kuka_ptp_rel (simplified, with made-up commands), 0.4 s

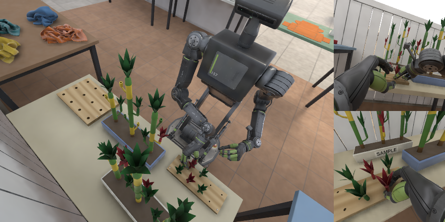R joints 20 -4 -69 86 -31 -77 126, 431 132 14, 41 50 -77, 77 -64 -1, 19, tips 15 30 124, 24 64 125, 7 64 125, -10 40 66, -21 39 59. L joints -43 0 22 110 129 -50 -71, 269 214 74, 57 -74 -35, -76 -32 -56, 28, tips 14 -25 125, 24 -68 125, 6 -69 125, -10 -41 66, -21 -40 59. Torso joints 359. Base. Camera 813 142 872, -53 -31 -79, -64 76 13

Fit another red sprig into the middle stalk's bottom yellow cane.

R: PTP_REL {A1 0.31, A2 -0.10, A3 -0.24, A4 -0.18, A5 0.23, A6 -0.14, A7 0.19}
R: GRIP(6.7)
R: SET_thumb({thumb_x 0.2, thumb_y 5.6, thumb_z 0.0})
R: SET_index({index_x 0.1, index_y -7.7, index_z 0.2})
R: SET_middle({middle_x 0.0, middle_y -7.8, middle_z 0.2})
L: PTP_REL {A1 -0.05, A2 0.02, A3 0.00, A4 0.12, A5 -0.01, A6 0.06, A7 0.08}
L: GRIP(28.4)
